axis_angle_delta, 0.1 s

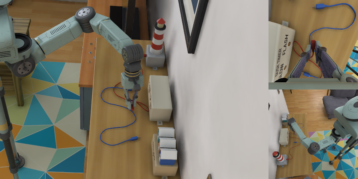R 656 -317 66, 0 -21 -98, -100 4 -1, 12. Base. Camera 208 -1338 1287, 28 64 -71, 94 -32 9

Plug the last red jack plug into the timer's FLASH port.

position: 0.6 0.1 0.1; rotation: 0.00 0.00 1.00 19.5; gripper: 0.0
base: 0.0 0.0 0.0
